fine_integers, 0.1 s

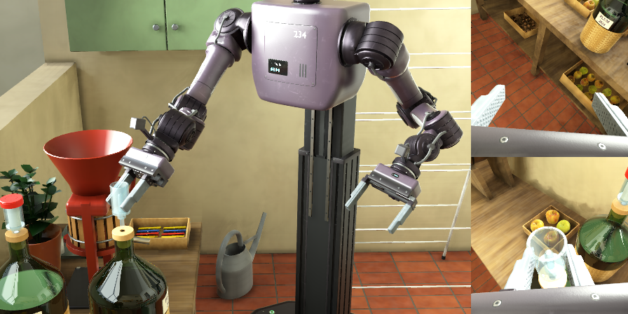R 744 -29 395, 82 -7 -57, -9 -100 0, 37. L 315 340 295, 75 -23 -62, -17 -97 15, 110. Base. Camera 1550 873 940, -75 -56 -35, -59 80 -1
74380,-2940,39515,27462,-1177,14315,3654,31542,33981,29539,26453,-1377,12519,11000,0,0,0

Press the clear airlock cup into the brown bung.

74389,-2908,39420,27463,-1174,14317,2672,31532,33969,29548,26453,-1373,12515,11000,3,5,-1
